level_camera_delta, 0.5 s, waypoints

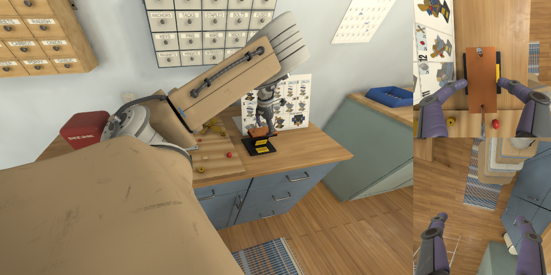R 327 266 -132, 0 100 0, -42 0 91, 126, tips 0 -74 146, 0 74 147. L 268 411 507, 24 97 6, 22 0 -98, 54, tips 0 36 138, 0 -35 139. Base. Head 65 42. Camera 520, 0 67 74, 100 0 0

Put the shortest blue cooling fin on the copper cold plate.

R500500500i500500500 L499495500500500500505t500503500i500497500 B500500500
